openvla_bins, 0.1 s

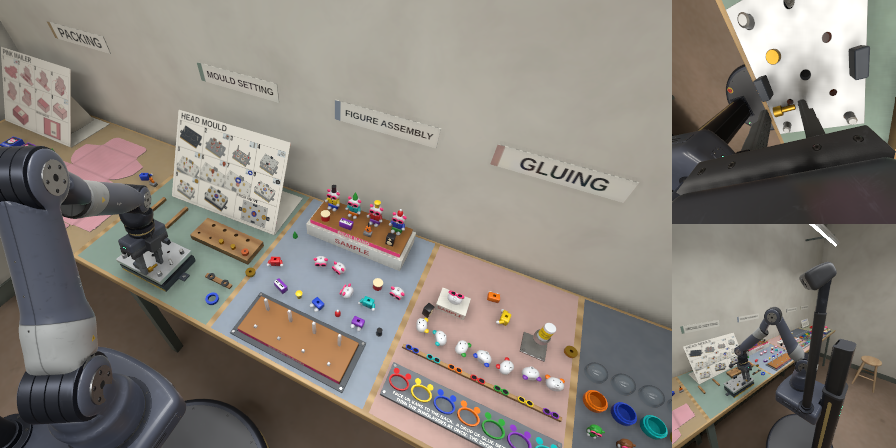R -514 113 1062, -9 78 62, 47 -51 72, 41. Base. Camera 1736, 0 -67 -74

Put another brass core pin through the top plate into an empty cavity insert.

128 128 128 128 128 128 3 128 128 128
